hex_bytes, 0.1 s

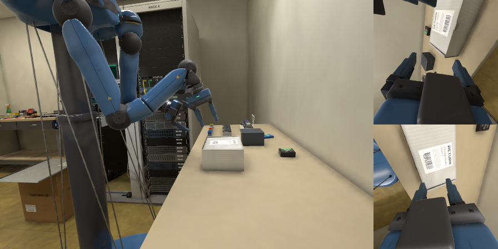R 84 120 820, 35 94 -6, 92 -35 -18, 51. L 19 132 954, 85 50 -16, -49 87 8, 94. Base. Camera 304, -1 16 99, 100 6 0

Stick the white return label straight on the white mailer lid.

7F08047E37FA8087FA08D800800800800800800000800800800
